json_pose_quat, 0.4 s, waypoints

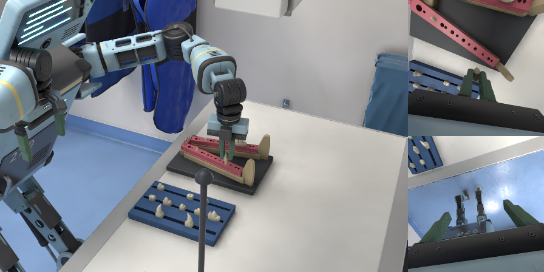R 271 -125 296, 0 0 -100, 0 -100 0, 110. L 585 264 121, 1 0 -100, 98 22 0, 14. Base. Camera 1052 -907 1015, -35 76 -55, 90 44 3
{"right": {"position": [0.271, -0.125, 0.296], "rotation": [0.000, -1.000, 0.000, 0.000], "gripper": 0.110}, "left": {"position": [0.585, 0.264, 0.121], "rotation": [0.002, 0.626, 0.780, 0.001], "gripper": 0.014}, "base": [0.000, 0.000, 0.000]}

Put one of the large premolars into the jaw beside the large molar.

{"left": {"position": [0.558, 0.343, 0.120], "rotation": [0.003, 0.887, 0.462, 0.001], "gripper": 0.000}}
